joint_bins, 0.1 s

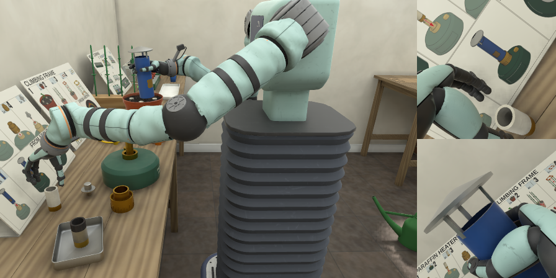R joints 0 15 -9 131 35 -43 95, 451 -131 314, 49 87 -4, 87 -49 0, 21, tips 12 22 103, 17 64 106, 3 46 104. L joints 49 33 -41 59 59 -57 32, 631 220 87, 0 -1 -100, -98 20 0, 57, tips 12 -4 105, 18 -74 106, 3 -74 105. Torso joints 341. Base. Camera 246 894 495, -4 -92 -39, -100 3 2

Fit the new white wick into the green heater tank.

128 128 128 128 128 128 128 18 128 128 128 128 128 128 128 128 128 128 126 128 124 127 132 125 175 128 126 128 128 129 128 128 130 128 128 128 128 128
